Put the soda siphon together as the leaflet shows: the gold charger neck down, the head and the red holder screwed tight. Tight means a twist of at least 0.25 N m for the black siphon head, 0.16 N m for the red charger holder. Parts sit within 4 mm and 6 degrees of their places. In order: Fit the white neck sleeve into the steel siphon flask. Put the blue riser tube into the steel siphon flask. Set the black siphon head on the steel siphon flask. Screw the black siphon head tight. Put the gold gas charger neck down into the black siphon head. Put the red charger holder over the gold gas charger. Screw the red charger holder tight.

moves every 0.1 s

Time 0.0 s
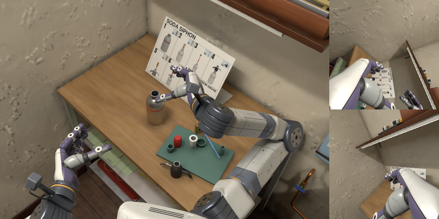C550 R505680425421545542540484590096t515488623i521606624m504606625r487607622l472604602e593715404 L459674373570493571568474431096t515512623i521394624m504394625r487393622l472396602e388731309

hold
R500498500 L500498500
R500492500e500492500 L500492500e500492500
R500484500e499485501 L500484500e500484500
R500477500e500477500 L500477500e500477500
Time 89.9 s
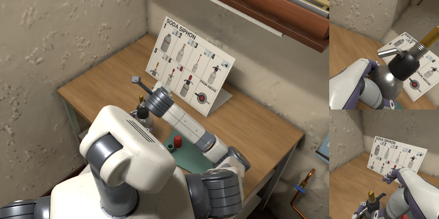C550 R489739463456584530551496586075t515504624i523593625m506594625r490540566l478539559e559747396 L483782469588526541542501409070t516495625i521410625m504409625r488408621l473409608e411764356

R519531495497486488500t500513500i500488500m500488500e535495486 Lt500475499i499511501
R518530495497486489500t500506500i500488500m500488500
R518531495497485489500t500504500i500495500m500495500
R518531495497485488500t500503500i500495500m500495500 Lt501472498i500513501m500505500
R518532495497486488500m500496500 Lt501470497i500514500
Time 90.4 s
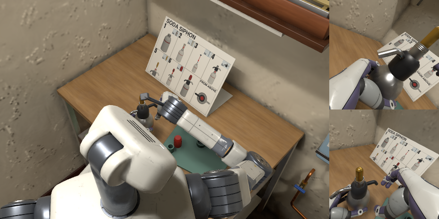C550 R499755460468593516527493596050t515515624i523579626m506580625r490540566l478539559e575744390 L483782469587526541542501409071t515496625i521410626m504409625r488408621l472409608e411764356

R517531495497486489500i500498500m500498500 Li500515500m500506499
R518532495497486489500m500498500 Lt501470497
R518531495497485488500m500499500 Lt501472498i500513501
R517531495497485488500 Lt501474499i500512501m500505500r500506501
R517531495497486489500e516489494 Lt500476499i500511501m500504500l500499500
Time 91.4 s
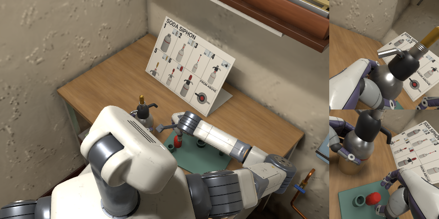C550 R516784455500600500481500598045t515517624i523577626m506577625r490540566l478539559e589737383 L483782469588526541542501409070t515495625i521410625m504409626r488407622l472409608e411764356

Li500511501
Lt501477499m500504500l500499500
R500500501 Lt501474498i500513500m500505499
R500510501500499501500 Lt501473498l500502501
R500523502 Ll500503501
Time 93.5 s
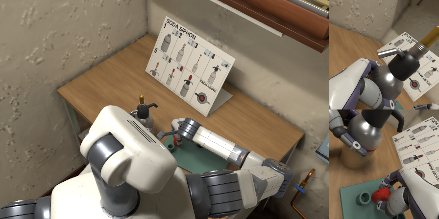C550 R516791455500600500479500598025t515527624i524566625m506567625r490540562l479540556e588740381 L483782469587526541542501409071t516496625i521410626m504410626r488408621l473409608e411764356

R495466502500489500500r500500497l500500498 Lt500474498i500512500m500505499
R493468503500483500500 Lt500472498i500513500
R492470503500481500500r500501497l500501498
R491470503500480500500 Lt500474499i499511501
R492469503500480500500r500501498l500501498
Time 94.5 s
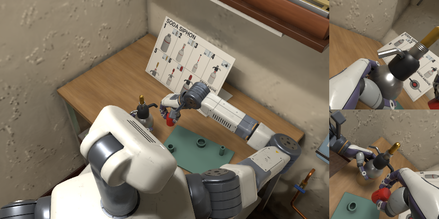C550 R508761458500600500424500564025t515527624i524566625m506567625r490542556l478542551e592724393 L483782469587526541542501409070t516495625i521410625m504410625r488408621l473409608e411764356

R491470503500480501500 Lt500474498
R491470503500480500500 Lt500476499i500511501m500504500
R491471503500480500500 Lt500475499l500499500
R491472503500480500500 Lt500474498i500513500
R492473504500481500500e487487518 Lt501472498m500505500
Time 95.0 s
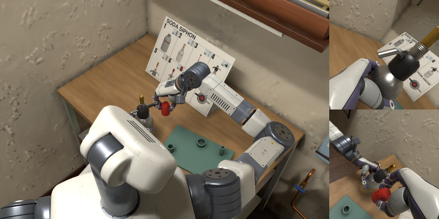C550 R503746460499600500406499534025t515527624i524566625m506567625r490542556l478542551e587719401 L483782469588526541542501409070t515495625i521410626m504409625r488408621l473408608e412764356

R491475504500480500500
R490477504500480500500 Lt501473498
R489480503499480500500 Lt501475499i500511501
R490481503499481500500 Lt501476499m500504500
R488482504500482499500
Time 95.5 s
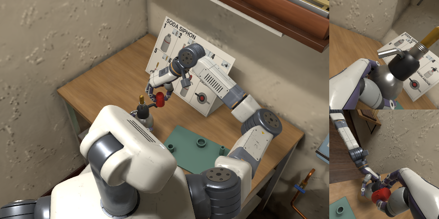C550 R498735461499600499400499501025t515527624i524566625m506567625r490542556l478542551e578714410 L483782469588526541542501409071t515495625i521410626m504409626r488408621l473408608e412764356

R482481507500482500500 Lt501475499
R476483509500482500500 Lt501474498i499513500m500505499
R472488510500481500500t502514497r500501500 Lt501473498
R471495510500480499500
R472498510500481499500t502515496i499493498 Lt501475499i500512501
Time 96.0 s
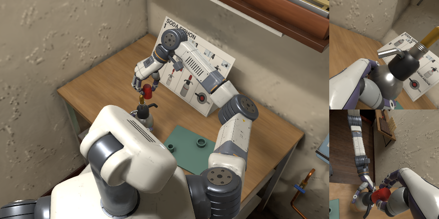C550 R486729466500600499405499468025t515527624i524566625m506567625r490543556l478542551e560709420 L483782469588526541542501409070t515495625i521410625m504409625r488408621l473408608e412764356

R476499508501484500500t502517495i499492497m499491496 Lt501476499i500511501m500504500
R486499505501491500500t502519494i499491497m499490496 Lt501477499i500510501
Lt501476499i500512501
Rt500513497i499494499m500493498 Lt501474499m500505500
Lt501473498i500513500
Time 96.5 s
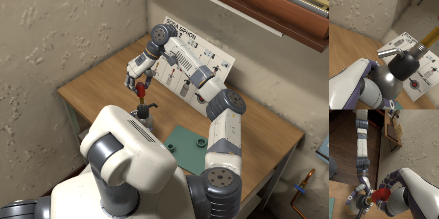C550 R481729467500600500410500457024t516527624i524566625m506567625r490543556l478542551e551706423 L483782469588526541542501409071t515495625i521409626m504409625r488408621l473408608e412764356

R500501500t500515496m500492497 Lt501471497i500514500
R499508500500500499500t501520494i498491497m500490496 Lm500506499
R499516500500500498500 Lt501473498
R500523500500500498500t502521494i499490497m500488496 Lt501475499i500512501m500505500
R500526500t502522493i499490497 Lt501478499i500510501m500504500
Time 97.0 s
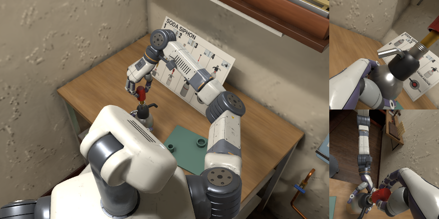C550 R481736467502600500410502457024t515527624i524565625m506567625r490543556l478542551e551708423 L483782469588526541542501409071t515495625i521410626m504409625r488408621l473408608e412764356

R500524500 Lt501479499m500503500r500505501l500499500
R500517500501501500500 Lt501478499m500504500
R500510500501518500500e518509493
R500504500501540500500e534511487 Lt501477499r501504500l500503501
R501502500501554500500
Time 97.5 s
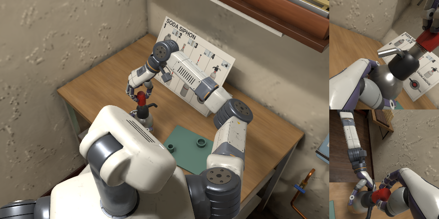C550 R481742468503600500400503491023t515527624i524565625m506566625r490543556l478542551e557713419 L483782469588526541542501409071t516495625i521409626m504409626r488407622l473408608e411764356

R501502500501557501500t502525492i498489497m500487495 Lt500476499i499512501
R500502500502556501500t503528490i498487496m500485494e523512486 Li499513501m500505500r500505500l500499500
R499502500501556500500 Lt501475498
R500502500501558500500 Lt501474498i500514500l500501500
R501502501502559500500t502527491i498488497m499486495 Lt501472498i500515500m500506499l501500500
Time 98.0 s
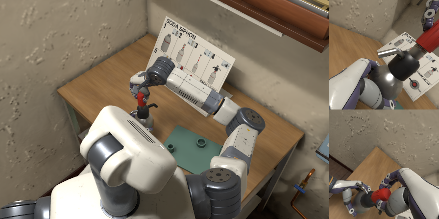C550 R481742467502600500437502577023t515527624i524565625m507567625r490543556l478542551e567718414 L483782469588526541542501409070t515495625i521410626m504409626r488407622l473408608e411764356

R501502501502560500500t502525492i498489497 Li500514500l500501500
R500502501502560500500t502524492m499487495 Lt501473498i500513500
R500502500501560500500t502522493i498490497 Lt501475499i500512501m500505500
R500502500501560500500t502521494i498491498m499488496 Lt501477499i500511501m500504500l500499500
R499502500501555499500t502520494i498492498m499489496e459482516 Lt501478499i499510501
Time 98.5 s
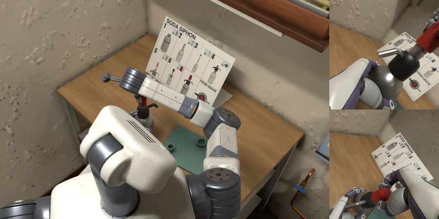C550 R481742468501600500532500595023t515527624i525565625m506567625r490543556l478542551e549722418 L483782469588526541542501409071t515495625i521409626m504409625r488407622l473407608e412764356

R499502499501546499500t502519494e477447523 Lt501477499i499511501l500502501
R502502500500540499500t502518495e484428524 Lt502475498i500512500l500501500
R503502500500541500500t502518495i498491497e479431517 Lt502473498i500514500m500505499l500499500
R502502500500549500500t502521493i498489496m500487495e464437511 Lr500505500l500501500
R501502500501556500500t502522493e456446504 Lt502474499i499511501e498500501
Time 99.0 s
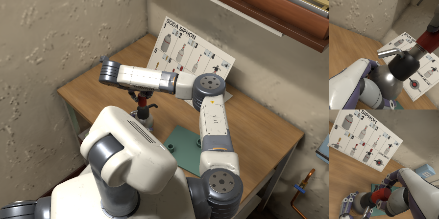C550 R481742468502600501590498544023t515527624i524565625m506566625r490543556l478542551e536692427 L483782469587526541542501409070t515495625i521410625m504409625r488408622l473408608e411764356

R501502500501559500500t502525492i498489497m500487495e452460499 Lt502476499i499510501m499504500
R501501500500560500500t503528490i498488496m499486494e453473495 Lt501477499
R501501499500559500500e457483492 Lt502475498i500511500r500505500
R500501499501549500500e466492493 Lt502473498i500512500m500505500
R499501500501527500500
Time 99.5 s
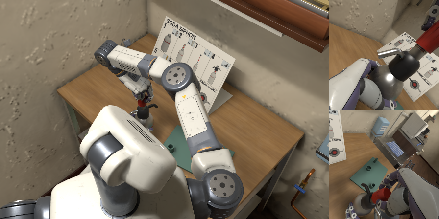C550 R481742468503600501589498454023t515527624i524564625m506566625r490543556l478542551e515679424 L483782469587526541542501409070t515496625i521411625m504410625r488408622l473409608e411764356

Rt503526491m500486495 Lt502475499i500510501m500504500r500505501
Lt501477500i500509501m500503500l500499500
Rt502524492i498490497m500487495 Lt501479500i500508501
Rt502519494i498492498m499490496 Lt501476499i499510500r500504500
Rt500508498i499497499m499496498 Lt502471497i499514500m500505499
R500501499499499500500t500499500i500501500m500501500 Lt502469497i499515500m500506499
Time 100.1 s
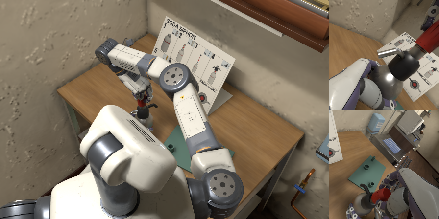C550 R481742468503600501587498452025t515526624i524565625m506566625r490543556l478542551e514679424 L483782469588526541542501409070t515495625i521410626m504410625r488408622l473408608e411763356

Rt500498500i500503500m500503500 Lt502471498i500513501
R500500499500498500500t500496500i500505500m500505500 Lt501474499i500512501m500504500
R500500499500481500500t500495500i500506500m500506500r500500503l500499501 Lt501477499i500511501
R500500500499460500500t499496500m500504500r500498506l501498505e517479501 Lr500504500
R500499500498447500500t499499500r500499504l500498504 Lt501474498i500513500
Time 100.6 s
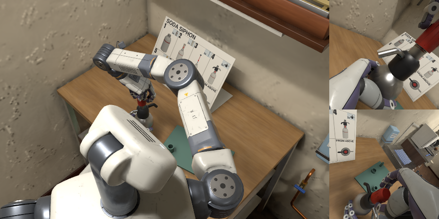C550 R481742468502600500599498486038t515520624i524572625m506573625r490542560l478540554e517675424 L483782469588526541542501409071t516495625i521410626m504409626r488408622l473408608e411764356

R500499500498445500500r500498505l500500504 Lt501473498l499500500
R500499500499445500500t500501500i499501500l500499504e531474499
R500500501499444500500r500498503l501499504 Lt501475499i500512501r500505500
R500500500499445499500r500500502 Lt501477499i500511501
R500500499499444499500r500500502e542484495
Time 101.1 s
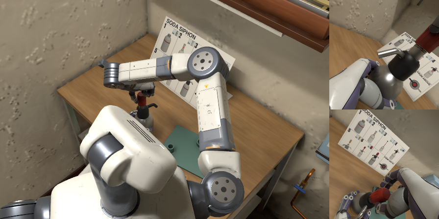C550 R481742468503600500568498573037t515520624i523573625m506573625r490540565l479539559e534664424 L483782469588526541542501409071t516495625i521410626m504409626r488408622l472408608e411764356

R500500499499444500500
R500500500498444500500e549491491
R500500500498445500500
R500500500499445500500e546501489
R500500501499449501500
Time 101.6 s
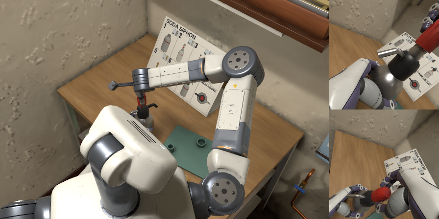C550 R481742467503600500478500598037t515520624i523573625m506573625r490540566l479539559e556661420 L483782469587526541542501409071t516495625i521410626m504409626r488408622l472408608e411764356

R500500501499454501500e530501490
R500500501498459501500e520499492
R500499502499463501500
R500499502499466501500
R500500502499468501500e517530501
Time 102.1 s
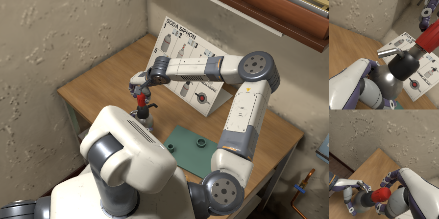C550 R481742467503600500421502562037t515520624i523573625m506573625r490540566l479539559e567663417 L483782469587526541542501409071t515495625i521410626m504409626r488408622l472408608e411764356

R500500502499466500500e515546504 Lt501476499l501500500
R501501501499464500500e510555505
R500501500499462500500e500554506
R500501500499457500500 Ll500499500
R500501500499451500500
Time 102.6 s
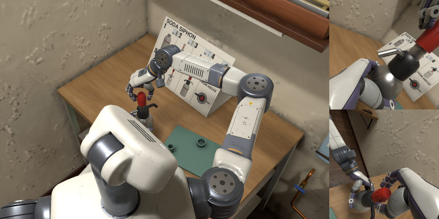C550 R481742467503600500400503500037t515520624i523573625m506573625r490540566l479539559e569686420 L483782469587526541542501409071t515495625i521410626m504409626r488408622l473408608e411763356

R500500501499447500500
R499500500499446500500
R499500500499461500500
R499500500500481500500
hold
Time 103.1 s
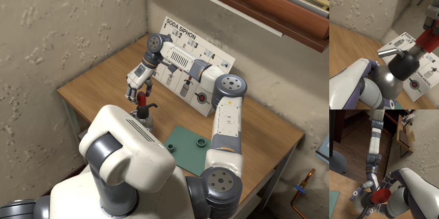C550 R481742467501600500419501441037t515520624i523573625m506573625r490540566l479539559e552692425 L483782469588526541542501409071t516495625i521410626m504409626r488408622l473408608e411763356

hold
R500500500500501499500
hold
hold
Rt500505500i500496500m500495500
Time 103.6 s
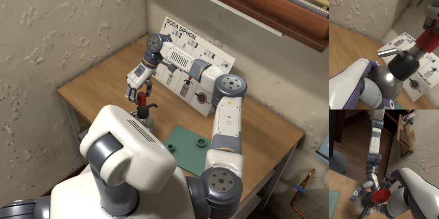C550 R481742467502600500419502441037t515521624i523573625m506573625r490540566l479539559e551692425 L483782469588526541542501409071t515495625i521410626m504409626r488408622l473408608e411763356

hold
Rt500505500i500496500m500495500
Rt500502500i501500500m500499500
Rt501512497i500496499m500496498r500500498l500500499
Rt502523493i499491497m500491496r500500497l501500497
R500500500500508500500t503526491i498489497m499489496r500500497
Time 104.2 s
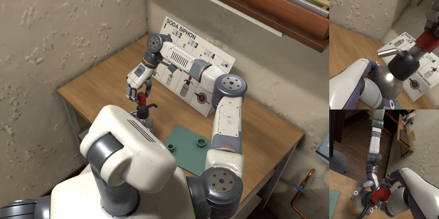C550 R481742467502600500419502441025t515527624i524567624m506568624r490540564l479539558e552692425 L483782469588526541542501409071t515495625i521410626m504409626r488408622l473408608e411763356

R500500501501529500500t502523492r500500497l501501497e532497491
R501500500501547500500t502518495i499492499r500500497
R501500499501553501500t501516496i499493499m500491497r500500497l500500498e547485484
R500500499502552501500t501517495i499492498r500500497l500500498
R499500500502546501500t501517495i499493498l500500498e524473489
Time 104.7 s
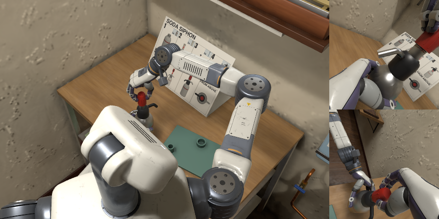C550 R481742468503600500400503507024t515527624i523567625m506567624r490540560l479540554e569686420 L483782469587526541542501409071t516495625i521409626m504409626r488407622l473408608e411764356

R499500500501542501500t501515496i499494499m500492498r500501497l500501498
R500500500501539501500t501512497i499495499m500493498l500501498 Lt501475498i499513500l499499500
R500500500501538501500t501508498i500497499m500495498e498473498
R500500500501538500500t500506499i500498500m500496499r500501499l500501499
R500500500500537500500t500506499 Lt500477499i500511501l500501500
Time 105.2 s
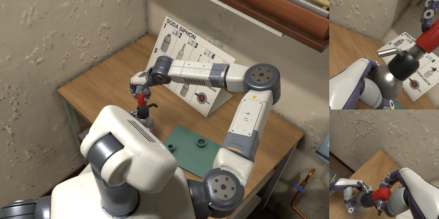C550 R481742467502600500428501569025t515527624i524567625m506568625r490541557l478541551e571674418 L483782469588526541542501409070t515495625i521410625m504409626r488407622l472407608e411764356

R500501501500541500500r499502499 Lt500479500i500510501m500504500r500504500
R500501501501547500500e477494509 Lt500481500i500509501m500503500l500503501
R500501501502552500500t501505499 Lt501479499i500510500l500502501
R500501501502555500500e457497514 Lt501473498i500514501m500506500r500506500l500499500
R500501501501558500500 Lt501470497i500515500m500506499l501500500
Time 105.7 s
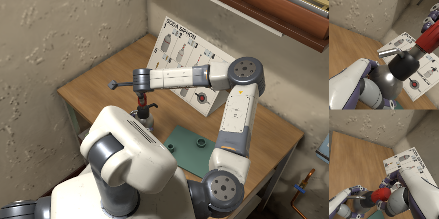C550 R481742468502600500500500600026t515526624i524567625m506568625r490543556l478542551e559671422 L483782469588526541542501409070t515495625i521410625m504409626r487407622l472408608e411764356

R500500500501560500500t500506499i499498499e448502512 Lt501472497l501502501
R500501500501560500500 Lt501472498i499514501l501500500
R500501500501559499500t500505499m500497499e448511507 Lt501474499i499512501m500505500l499500500
R501500500501559499500r500500501l501500501 Lt501477499i500510501m500504500
R501501499501560499500t500506499e453512501 Lt501476499i500512501l499499500
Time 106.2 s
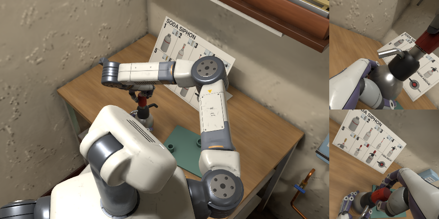C550 R481742468502600500586498551026t515526624i523567625m506568625r490543556l478542551e534676426 L483782469588526541542501409071t515495625i521410626m504409625r487408621l472408608e411763356

R501501499501560500500t500508498i500497499m500496498e455502497 Lt501473498i500513500m500505499l500503501
R501501499501558500500t500510497m500495498r500500499l500500499e457497495 Lt502471497i499514500
R500500500501550500500t500512497i499496499 Ll501500500
R500500501501530500500t501515496i499495499m500494498r500501499 Lt502472498i499512500r500506501
R501500500t501517495i499493498m500492497 Lt501475499i500510501m500504500
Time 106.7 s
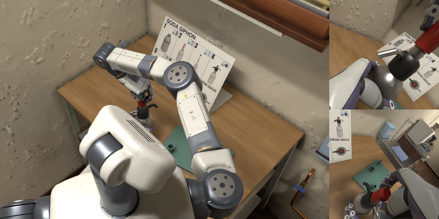C550 R481743468502600500594498466025t515526624i523567625m506567625r490543556l478542551e516678424 L483782469588526541542501409070t515495625i521411625m504410625r487408622l472408608e412764356

Lt501478499i500509501m500503500r500505500l500499500
Lt501480500i500508501r500504500l499499500
Rt501514497i499494499m500493498 Lt501479500i500510501
Rt500506499i500498500m500497499 Lt502478499
R500500501500497500500t500499500i500501500m500501500 Lt502474498i499512500m500505499l501501500
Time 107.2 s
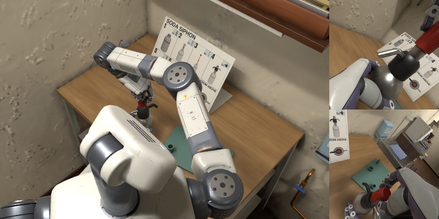C550 R481743467502600500594498465025t515526624i524567625m506567625r490543556l478542551e516678424 L483782469588526541542501409071t515496625i521410626m504409625r488408622l472407608e411764356

R500500501500480500500t500498500i500503500m500503500e508488500 Lt502470497i499514500r500505500
R500500500499458500500t500497500i500504500m500504500 Lt502471498m500505500l500503501
R501499500499444500500 Lt501474498i500512500l500502501
R501499500499440500500i500501500e535474500 Lt501477499i500511501m500504500l500499500
R501500500499441499500 Lt501479499i500510501
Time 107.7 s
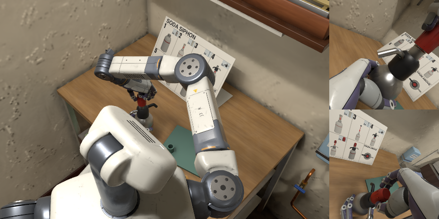C550 R481743468502600501595498532033t515522624i524571625m506571625r490543556l478542551e527669425 L483782469588526541542501409070t515495625i521410625m504409625r488407622l472408608e411764356

R500500500498441499500e540479496 Lt501480500i500509501
R499500500498441500500 Li500510501r500504500
R499499500499441500500m500501500r500498502l500499502e548488493 Lt501478499i500511501
R500499500499441500500t500499500i500501500r500498504l500499503 Lt501473498i499513500m500505500r500505500
R501500500499442500500i500502500m500501500r500497504l501497504e551497489 Lt502470497i499515500m500506500
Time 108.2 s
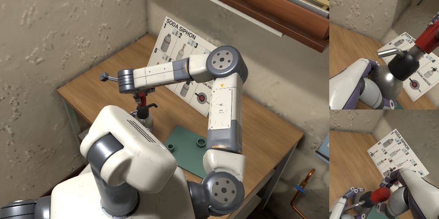C550 R481743468503600500522499598034t515522624i524571625m506572625r490541558l478541553e549662422 L483782469588526541542501409071t515495625i521409626m504409625r487407622l472407608e411764356

R500500500498442501500r500499506l501499505 Lr500506501
R500500500498443501500e540501487 Lt501473498i500513501m500505500
R500500501499449501500m500501500r500500504l500500503e528499489 Lt501476499i500512501r500505500
R500499502499458501500 Lt501477499i500511501r500504500
R500498502499464501500r500500502l500500502 Li500512501
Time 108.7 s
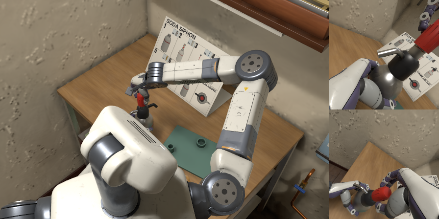C550 R481743467503600500436502577036t515521624i524572625m506573625r490540565l478539558e566662417 L483782469587526541542501409071t515495625i521409625m504409626r487407622l472407608e411764356

R500499502499466501500 Lt501474498i500514500r500505500
R500500502500466501500e515536502 Lt501473498
R500501502500466500500e512549504
R500501501499465500500e504550505 Lt501475499i500512501
R500500501499459500500e492551507 Lt501477499i500511501e499500500
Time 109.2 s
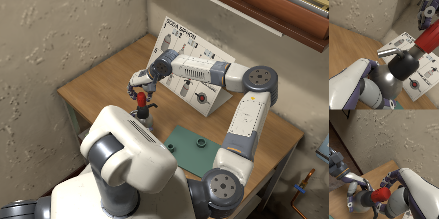C550 R481742468503600500404502528036t515521624i524572625m506573625r490540566l478539560e571680419 L483782469587526541542501409070t515495625i521410625m504409626r487407622l472407608e411764356

R500500500499452500500
R500501500499446499500
R499500500499443499500 Lt501475498i500513500
R498500500499455500500
R499500500499476500500
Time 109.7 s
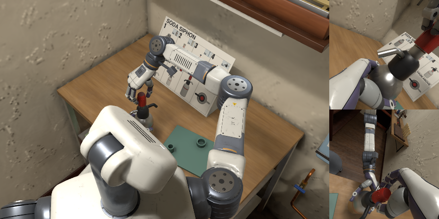C550 R481743467502600500416502446036t515521624i524572625m506573625r490540566l478539560e554692425 L483782469588526541542501409070t515495625i521410625m504409626r487407622l472407608e411764356

hold
Lt500478499i499510501m500504500
Lt500480499
Lt501481499i500509501
Li500510501
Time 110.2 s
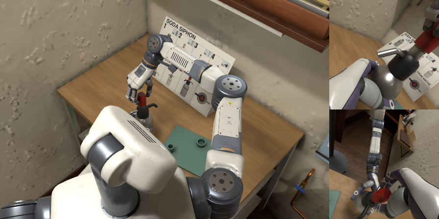C550 R481743467502600500419502441036t515521624i524572625m506573625r490540566l478539560e551692425 L483782469587526541542501409071t515495625i521409625m504409626r487407622l472407608e411764356

R499500501 Lt501479500i500511501
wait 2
Lt501475498i500513500m500505499
Lt501469497i500516500m500507499r500506500
Lt502467496i500517500
Rt500505500i500496500m500496500 Lt501470497i500515501
Lt501473498i500513501m500506500
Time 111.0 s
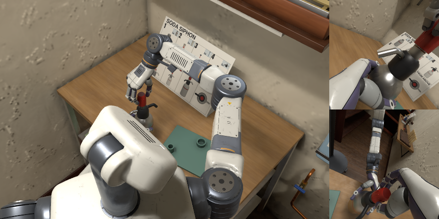C550 R481742468502600500419502441034t515522624i524572625m506572625r490540566l478539560e551692425 L483782469588526541542501409070t515494625i521410625m504409625r487407621l472407608e411764356

Rm500496500 Lt501475498m500505500
Rt500501500i500501500m500501500
Rt501510498i499497500m500497499r500500498l501500499 Lt501474498
Rt502521494i498491498m500491497r500500497l501500497
Rt503530489i498486496m499486495r500500497
